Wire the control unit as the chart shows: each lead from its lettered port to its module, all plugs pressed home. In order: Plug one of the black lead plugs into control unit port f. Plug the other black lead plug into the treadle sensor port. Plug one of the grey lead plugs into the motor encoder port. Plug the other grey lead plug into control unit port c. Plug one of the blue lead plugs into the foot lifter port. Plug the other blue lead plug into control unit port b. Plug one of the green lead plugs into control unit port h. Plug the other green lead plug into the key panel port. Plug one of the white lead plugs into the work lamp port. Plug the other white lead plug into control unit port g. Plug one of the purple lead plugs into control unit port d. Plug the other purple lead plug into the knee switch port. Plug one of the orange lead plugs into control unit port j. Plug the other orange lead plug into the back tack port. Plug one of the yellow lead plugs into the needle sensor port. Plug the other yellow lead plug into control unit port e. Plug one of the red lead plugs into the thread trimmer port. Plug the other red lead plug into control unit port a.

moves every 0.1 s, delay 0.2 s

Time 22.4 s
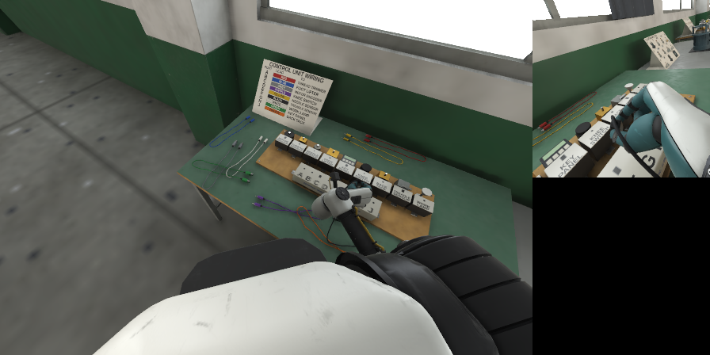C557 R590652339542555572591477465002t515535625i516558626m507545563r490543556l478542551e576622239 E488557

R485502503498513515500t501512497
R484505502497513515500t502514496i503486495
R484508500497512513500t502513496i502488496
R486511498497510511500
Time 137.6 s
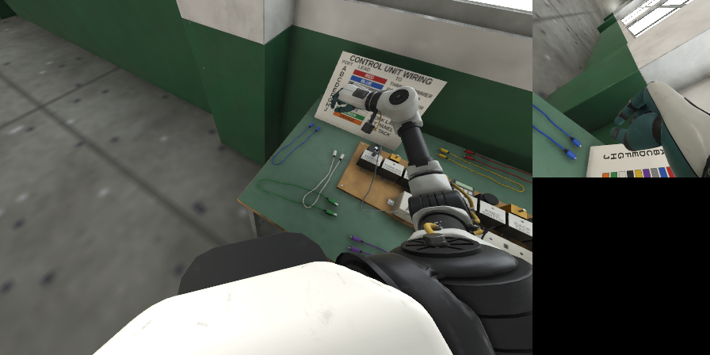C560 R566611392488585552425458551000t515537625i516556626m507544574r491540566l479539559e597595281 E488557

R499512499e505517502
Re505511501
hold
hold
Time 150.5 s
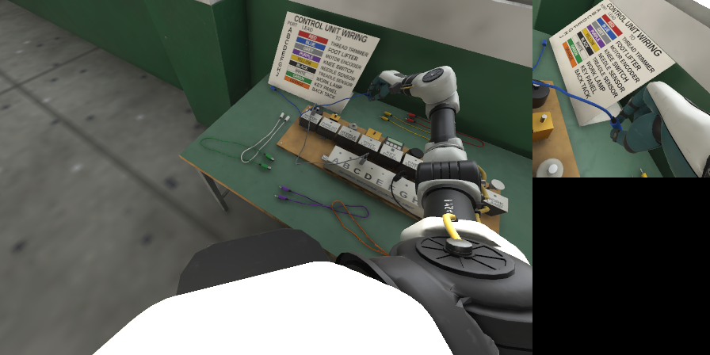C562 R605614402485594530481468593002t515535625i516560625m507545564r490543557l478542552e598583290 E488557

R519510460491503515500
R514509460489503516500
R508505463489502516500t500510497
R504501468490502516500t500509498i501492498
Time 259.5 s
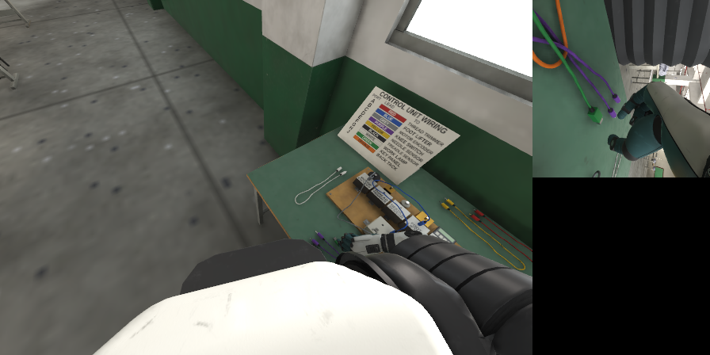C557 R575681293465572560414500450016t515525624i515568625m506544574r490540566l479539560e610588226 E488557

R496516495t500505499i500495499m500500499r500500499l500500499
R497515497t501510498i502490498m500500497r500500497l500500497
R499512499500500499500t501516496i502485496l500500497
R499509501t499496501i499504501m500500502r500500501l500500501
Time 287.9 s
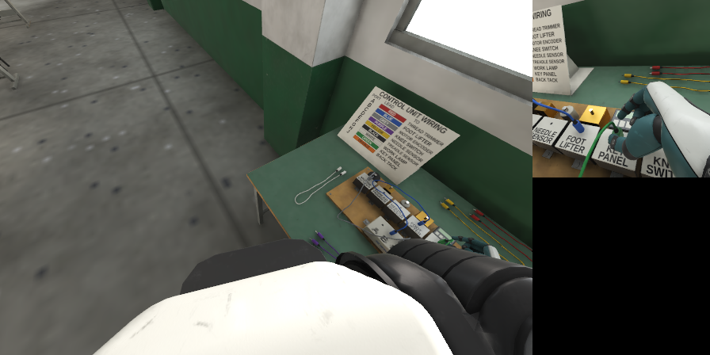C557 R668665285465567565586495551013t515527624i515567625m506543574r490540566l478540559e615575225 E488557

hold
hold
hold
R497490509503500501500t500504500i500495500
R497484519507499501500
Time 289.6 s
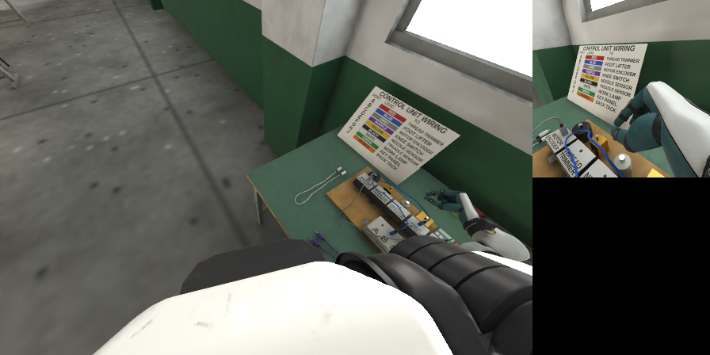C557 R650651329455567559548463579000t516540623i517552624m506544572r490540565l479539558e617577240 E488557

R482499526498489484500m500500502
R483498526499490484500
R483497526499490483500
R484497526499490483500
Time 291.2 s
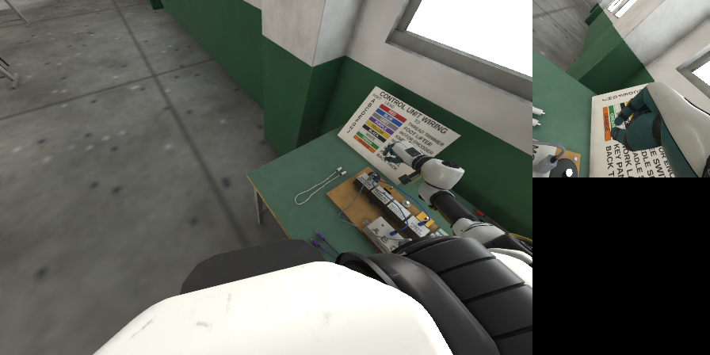C557 R624647373506587549462456581000t515537625i516556626m506544574r490541567l478539560e608592259 E488557

R472516513500492482500
R473519512500491482500
R473523511499491483500
R472525512498492483500
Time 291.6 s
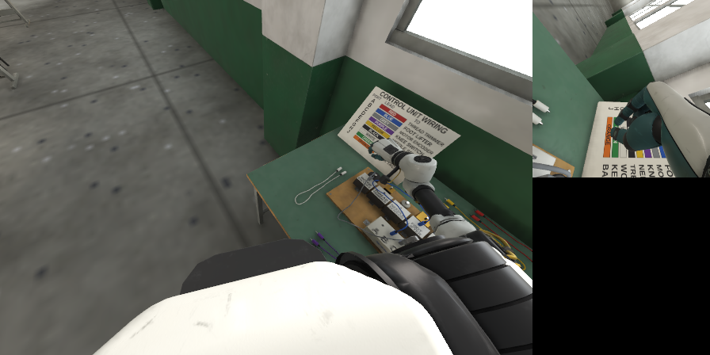C557 R613655379523582552441469575000t515537625i516556626m506544574r490541567l478539560e602600263 E488557

R470529512498492482500
R469532512498491482500
R468536511497491484500
R469538510497492486500
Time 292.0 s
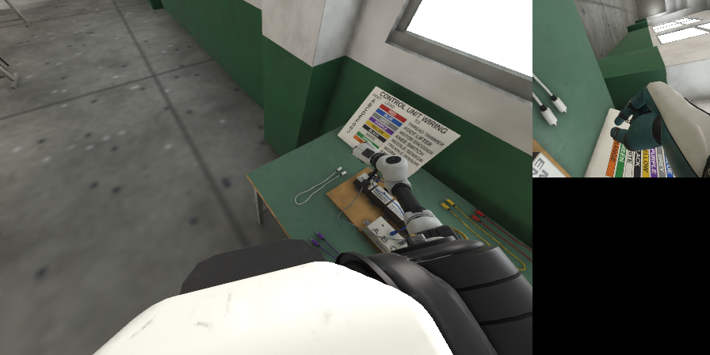C557 R603666384535577553429485569000t515537625i516556626m506544574r490541567l478539560e592608270 E488557

R473535506497493489500
R480528503498495493500
R489519500499498496500
R494513498499499498500
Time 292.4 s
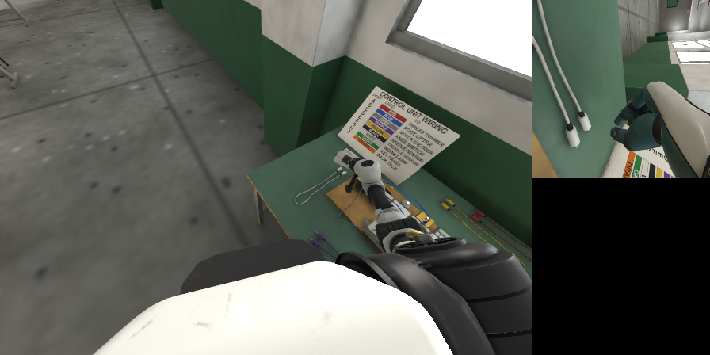C557 R593680387542573554421499562000t515537625i516556626m506544574r490541567l478539560e580614277 E488557

hold
R499500499
hold
hold
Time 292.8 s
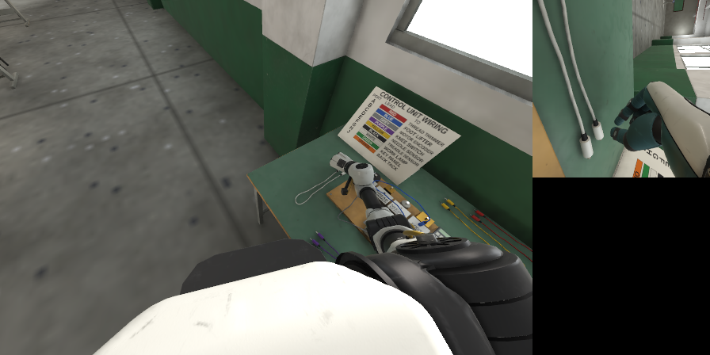C557 R592684387542573554421501561000t515537625i516556626m506544574r490541567l478539560e577615279 E488557

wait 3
R501498498
R502498498
R501498498
hold
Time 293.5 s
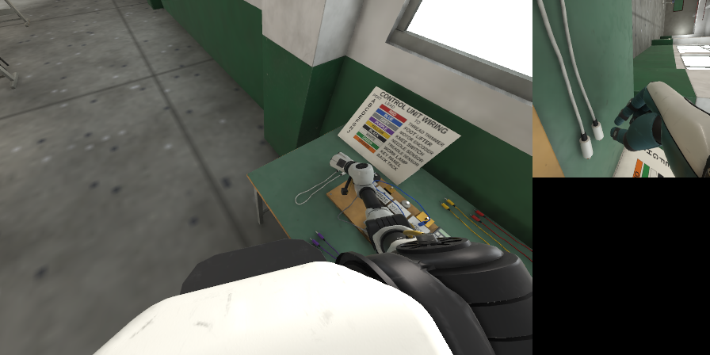C557 R592684387542573554421501561000t515537625i516556626m506544574r490541567l478539560e577615279 E488557

hold
Rt500489500i499512500
Rt500487500i499513500
hold
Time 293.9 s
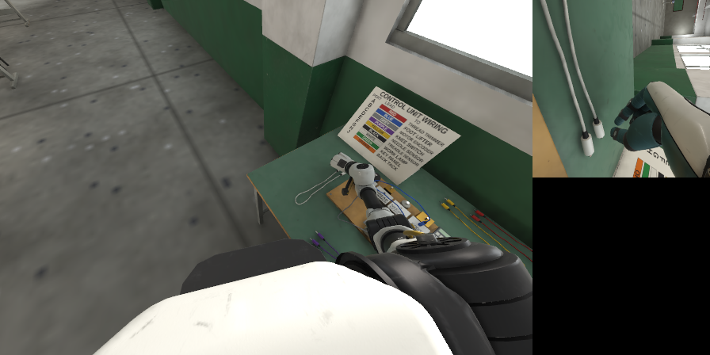C557 R593684387542573554421501561005t515532625i516561626m506544574r490541567l478539560e577615279 E488557

hold
hold
hold
hold
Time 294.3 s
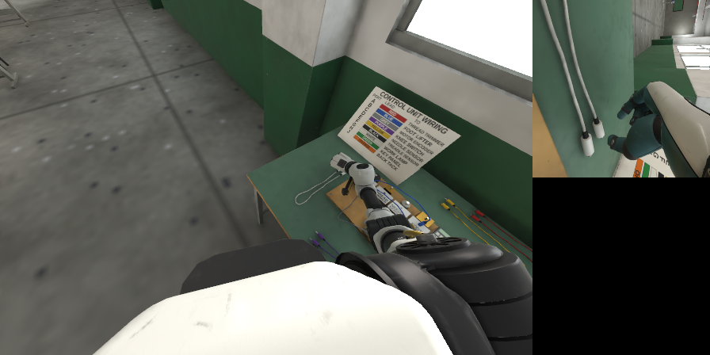C557 R593684387542573554421501561017t515524625i515569626m506544574r490541567l478539560e577615279 E488557

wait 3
R499501499500501500500
R498506498
R498509497500501500500
R498508498
R499505498
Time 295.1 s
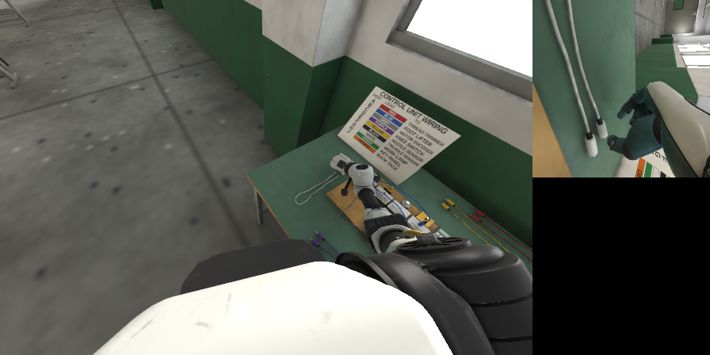C557 R592687386543573553421501562017t515524625i515569626m506544574r490541567l478539560e575615280 E488557

R499501499
hold
hold
hold
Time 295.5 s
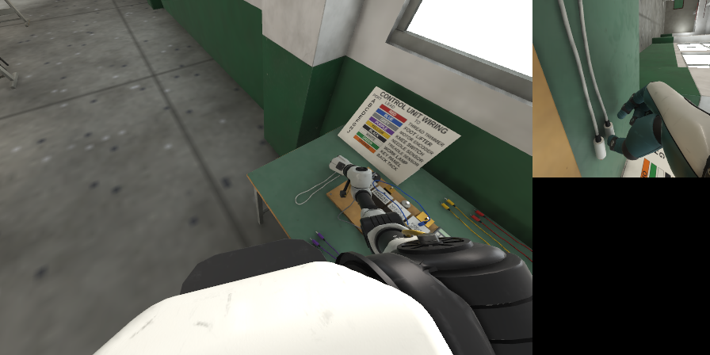C557 R593689386543573553421501562017t515524625i515569626m506544574r490541567l478539560e574615281 E488557

hold
R499499500
R498500500
R496501499
R496502500
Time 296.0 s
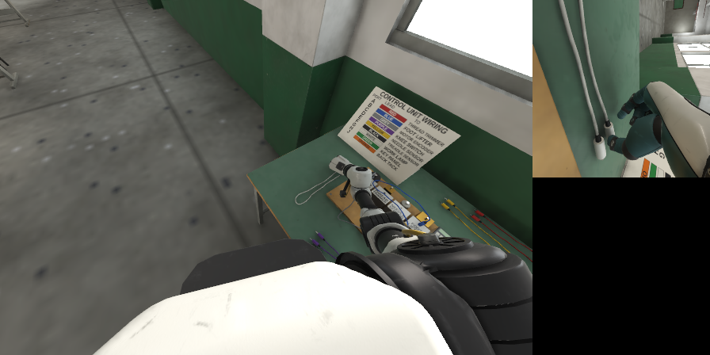C557 R592689387543573553421501562017t515524625i515569626m506544574r490541567l478539560e573615281 E488557

R499502502
R499501504
R497501501
R495502500
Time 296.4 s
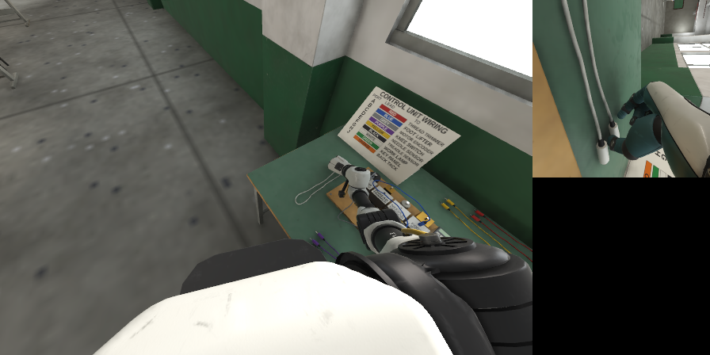C557 R592691388543573553421501562017t515524625i515568626m506544574r490541567l478539560e571615284 E488557

R496503500t500501500
hold
R498502500i500503501
Ri500504501
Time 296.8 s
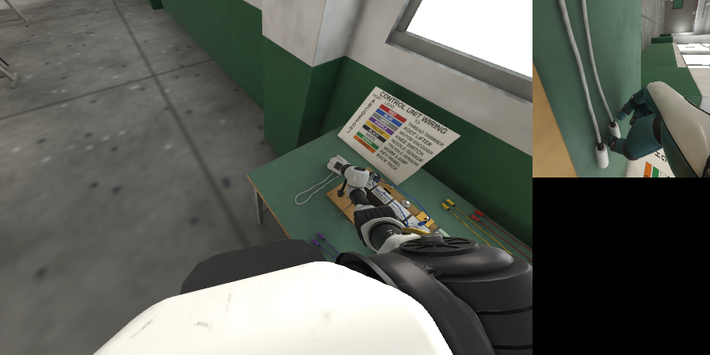C557 R591691389543572554421501562016t514524625i515566625m506544574r490541567l478539560e570615286 E488557

R498501499t502502499i500505501
Ri500506501
Ri500507501
Ri500507501
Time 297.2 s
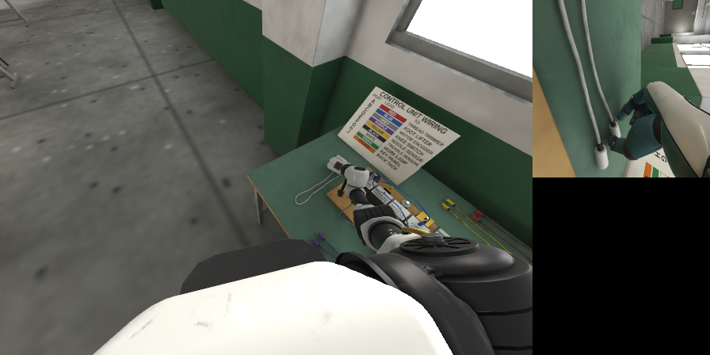C557 R591691389543573554421501562015t514525624i515566625m506544574r490541567l478539560e570615286 E488557

Ri500507501
hold
Rt501504500i500499501
Ri500497501
Ri500496500
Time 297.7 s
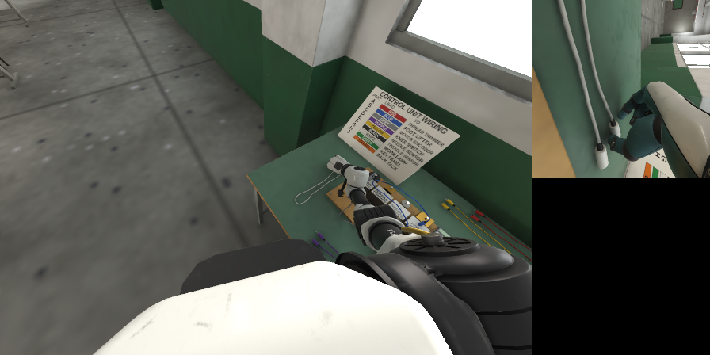C557 R591691389543573554421501562014t515527624i515567625m506544574r490541567l478539560e570615286 E488557

Rt500503501i501494500
R499501498t500503501i501493500
Rt500504500
Rt500506499i501492499
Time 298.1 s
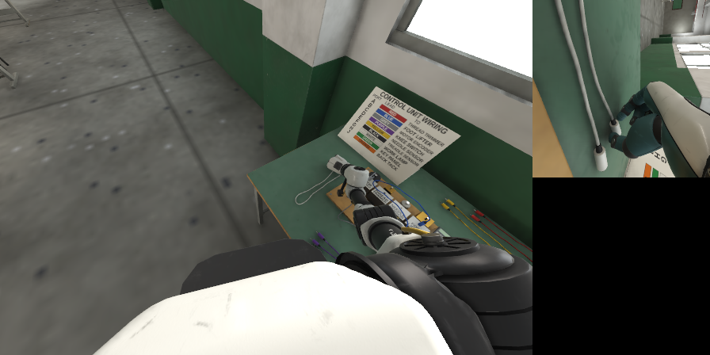C557 R591691389543573554421500562010t515529625i515564626m506544574r490541567l478539560e570615286 E488557

Rt500506500i501491499
Ri501490499
Rt500501500i501491499
Rt501505498i502490497r500500499
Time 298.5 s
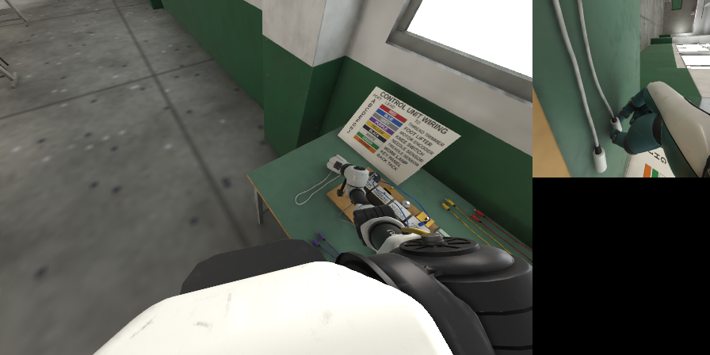C557 R591690389543573554421500562003t515534625i515561627m506544574r490541567l478539560e570615286 E488557

Rt502512496i503485494m500500497r500500497l501500497
Rt502517494i503480492
Rm500500497r500500497
Rt502517494i504480493m500500497r500500497l501500498
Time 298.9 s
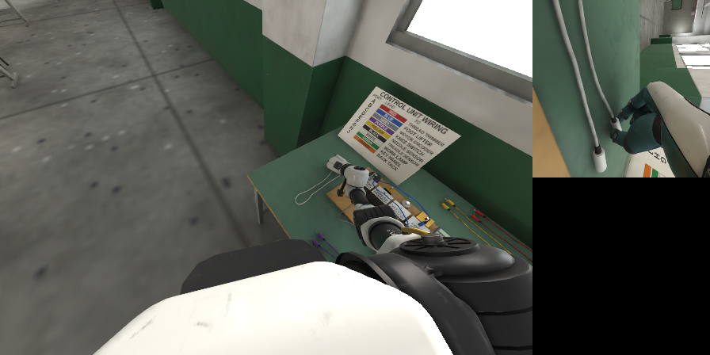C557 R591690389543573554421500562001t515535624i516559626m506544572r490541564l479539557e570615286 E488557

Rm500500497l500500498
Rm500500497r500500497l500500498
Ri502480492m500500497r500500497l500500498
hold
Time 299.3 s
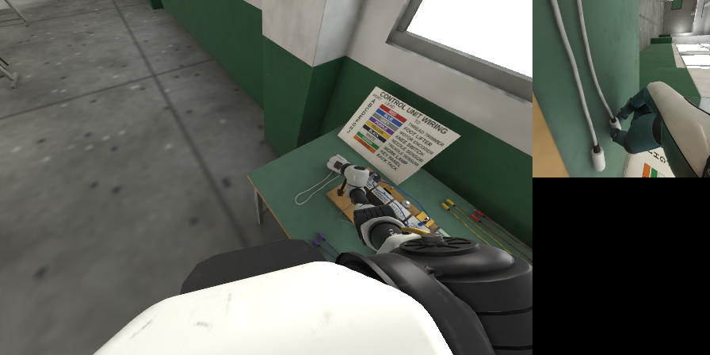C557 R591690389543572554421500562000t515536624i518559627m506544568r490540561l479539555e570614286 E488557

Rm500500497r500501497l500501498
hold
Rt503516494m500500497l500501498
Rm500501498r499501498
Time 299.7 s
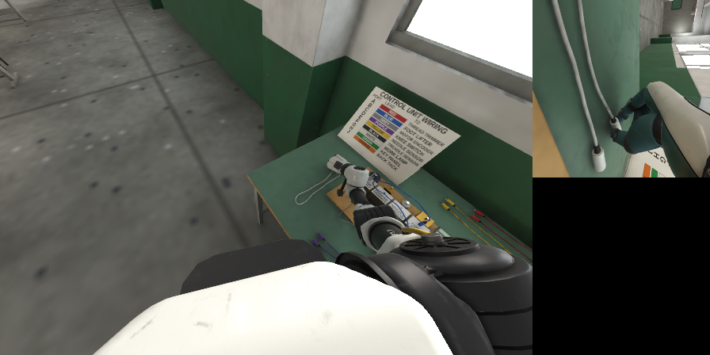C557 R591690389543572554421500562000t515536624i517558627m506544565r491541558l479540553e570615286 E488557

hold
R500502496
R500500496r500502499l500501499
R500498497
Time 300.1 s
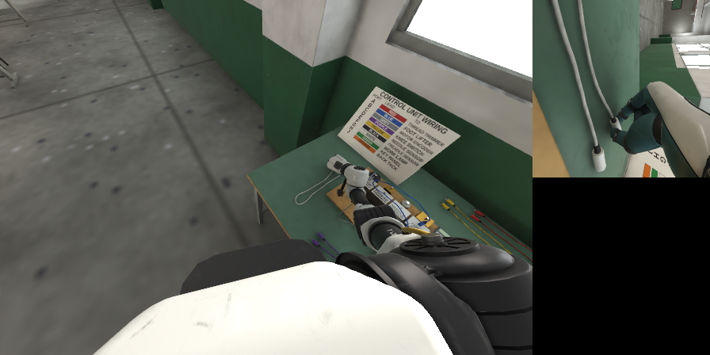C557 R591690389543573554421500562001t515536624i517558627m506545563r490542556l478541551e570615286 E488557

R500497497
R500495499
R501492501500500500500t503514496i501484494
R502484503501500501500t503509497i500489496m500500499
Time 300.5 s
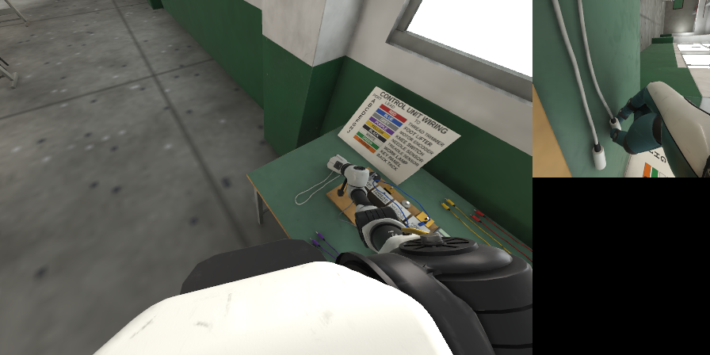C557 R591690388543573553421501562001t515535624i517558626m506545563r490543555l478542551e571615284 E488557

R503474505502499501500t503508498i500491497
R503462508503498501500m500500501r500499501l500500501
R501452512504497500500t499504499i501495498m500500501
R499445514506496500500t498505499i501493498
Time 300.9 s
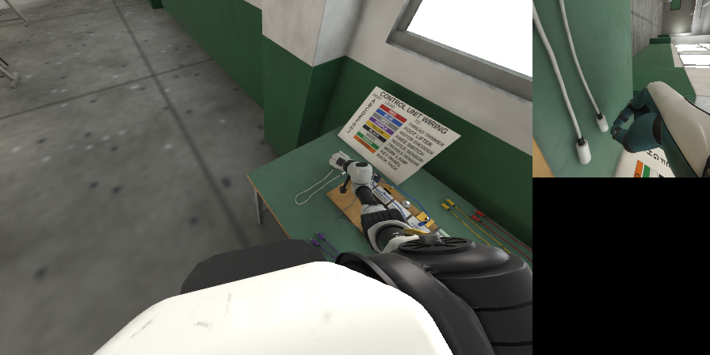C557 R592679392541572556421498561000t517540623i517552624m506545563r490543556l478542551e576614282 E488557

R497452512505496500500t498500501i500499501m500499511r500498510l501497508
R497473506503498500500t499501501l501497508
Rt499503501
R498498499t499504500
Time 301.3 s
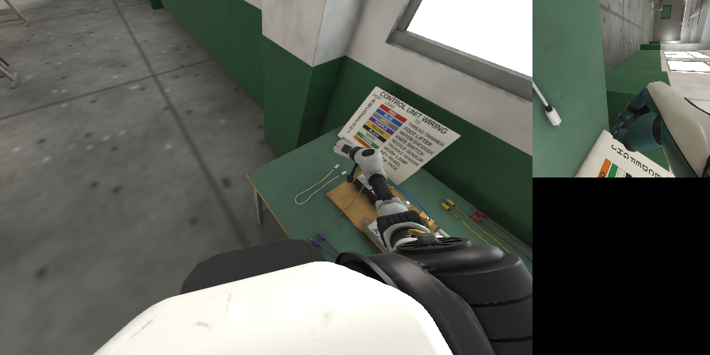C557 R592664396539568561418496557000t516539624i516552626m507543572r490540564l479539557e583610280 E488557

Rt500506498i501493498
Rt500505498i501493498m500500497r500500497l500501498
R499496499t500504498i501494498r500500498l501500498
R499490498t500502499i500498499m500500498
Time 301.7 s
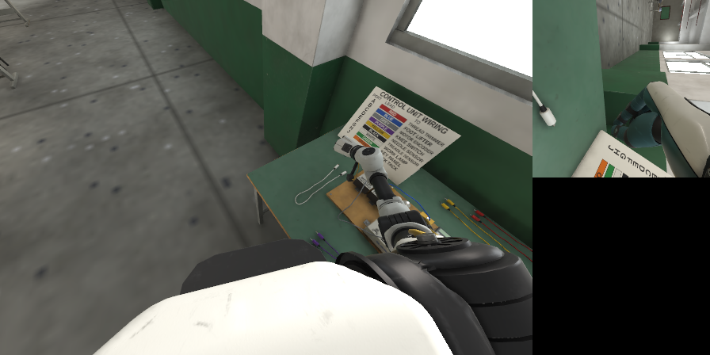C557 R592664396539568562418495557000t515540625i517551626m506544573r490541565l479539559e583610280 E488557

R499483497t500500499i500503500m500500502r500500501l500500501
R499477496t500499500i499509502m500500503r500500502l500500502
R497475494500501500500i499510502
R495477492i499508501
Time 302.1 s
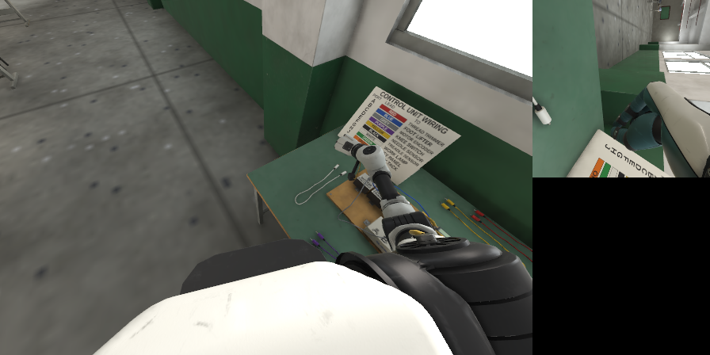C557 R592659395539568562418495557000t515538625i517551625m506544573r490541565l479539559e587609278 E488557

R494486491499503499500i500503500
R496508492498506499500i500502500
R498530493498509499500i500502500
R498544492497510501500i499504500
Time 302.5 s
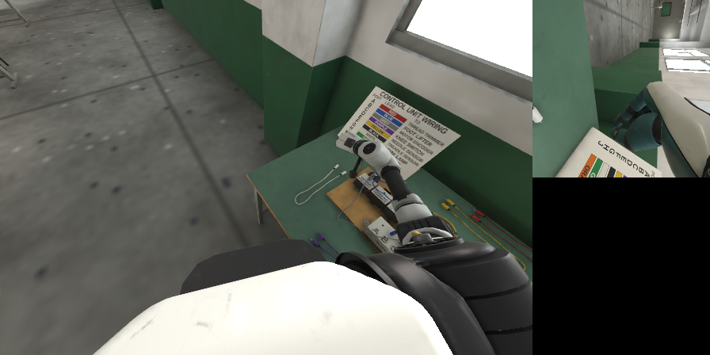C557 R591655392543568559421497561000t515538625i517553626m506544574r490541566l479539559e591607274 E488557

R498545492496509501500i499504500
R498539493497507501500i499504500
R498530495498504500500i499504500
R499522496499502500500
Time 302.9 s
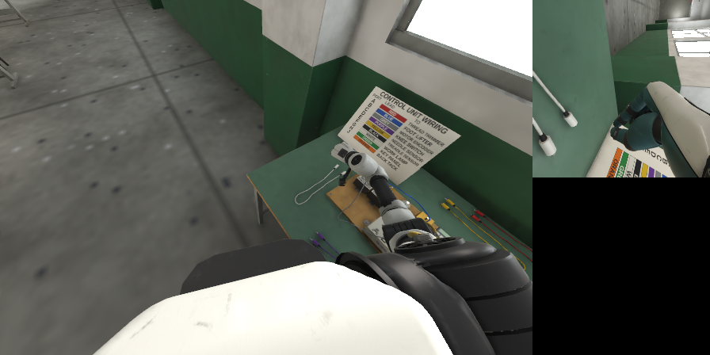C557 R591673389549571550429499570000t515538625i517552626m506544574r490541566l479539559e583612275 E488557

R499516497
R499511497500501499500
R499506498
R500501498
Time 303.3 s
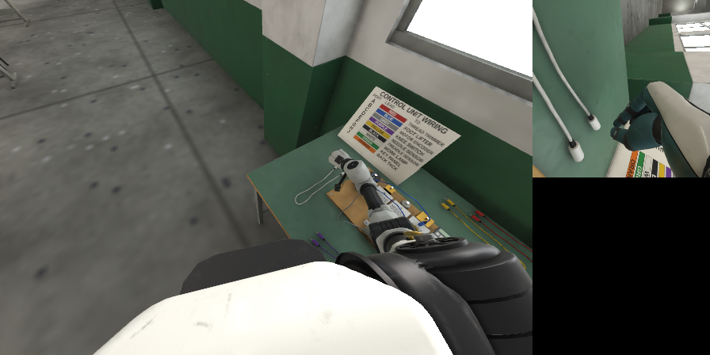C557 R591682388550572548430500572000t515538625i517552626m506544574r490541566l479539559e577615277 E488557

hold
hold
hold
hold
hold
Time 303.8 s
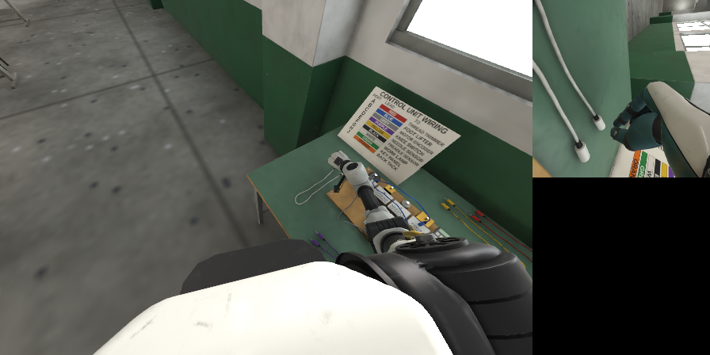C557 R591682388550572548431500572000t515538625i517552626m506544574r490541566l479539559e577615277 E488557

R498498499
hold
R498497500
hold
R498497499
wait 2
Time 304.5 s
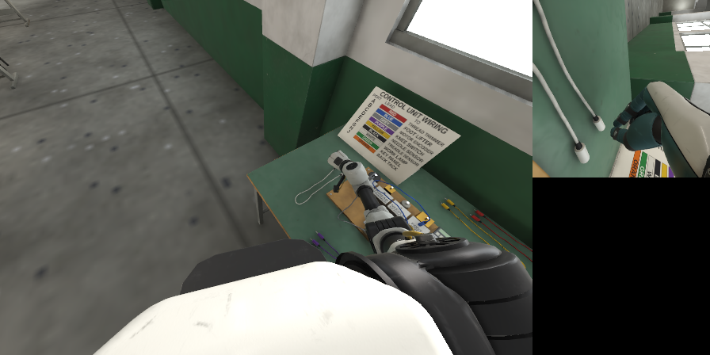C557 R591682388550572548431500572000t515538625i517552626m506544574r490541566l479539559e576615277 E488557

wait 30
Rt500499500i500505500
Rt500492500i498514501
hold
hold
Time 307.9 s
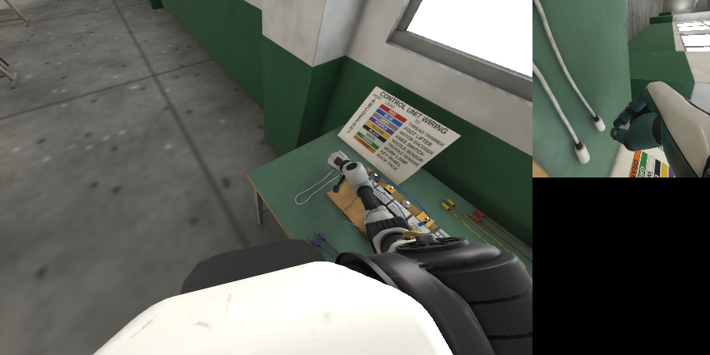C557 R591682388550572548431500572000t515536625i516555627m506544574r490541566l479539559e576615277 E488557

Ri500502499
hold
Ri500499499
hold
hold
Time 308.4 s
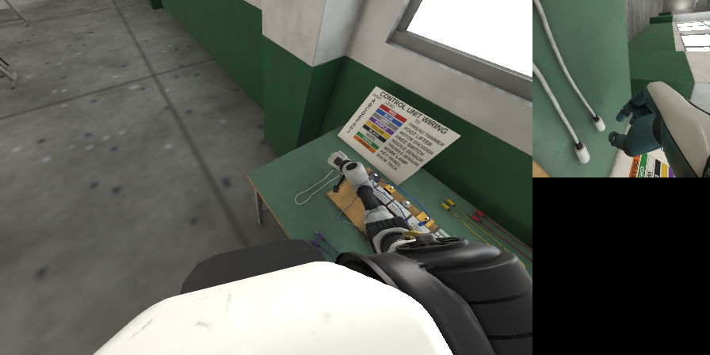C557 R591682388550572548431500572009t515530625i515563625m506544574r490541566l479539559e576615277 E488557

R499501500
R499506500500501500500
R499510501
R500511501
R499510500
